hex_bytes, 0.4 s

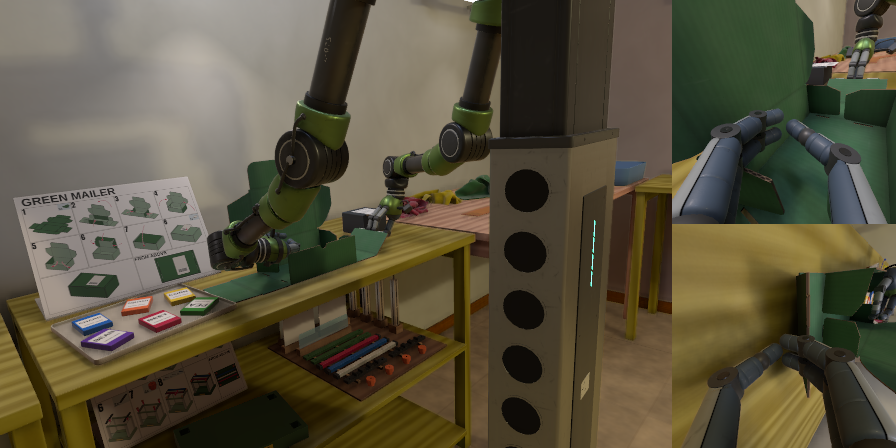R 100 338 1357, -56 67 -49, -50 -74 -45, 0, tips 0 -10 145, 12 4 144, -12 4 145. L -157 289 1157, 19 10 98, 95 24 -21, 3, tips 0 11 145, 12 -9 147, -12 -9 147. Base. Camera 373, -1 21 98, 100 7 0

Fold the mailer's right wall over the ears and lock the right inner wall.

7EA9F277D60180E7FCE378007C37FC8008728118008518047F07EF7FF800800800FAC8008008008008008008007F48007FE805809
